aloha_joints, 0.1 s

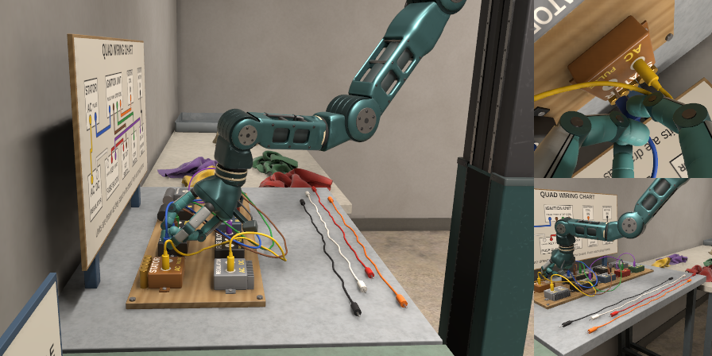R joints -26 33 63 -9 -89 0, 632 224 959, 70 20 -68, 58 39 71, 11, tips 0 15 130, 11 6 151, -12 7 152. Torso joints 811. Base. Camera 551 1150 1310, -10 -97 -24, -100 9 3
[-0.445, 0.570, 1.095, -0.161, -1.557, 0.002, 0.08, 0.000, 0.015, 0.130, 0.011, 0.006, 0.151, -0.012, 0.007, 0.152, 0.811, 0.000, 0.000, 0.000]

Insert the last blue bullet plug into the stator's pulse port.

[-0.445, 0.573, 1.071, -0.162, -1.537, 0.006, 0.00, 0.000, 0.015, 0.131, -0.003, -0.002, 0.142, 0.004, -0.001, 0.143, 0.811, 0.000, 0.000, 0.000]
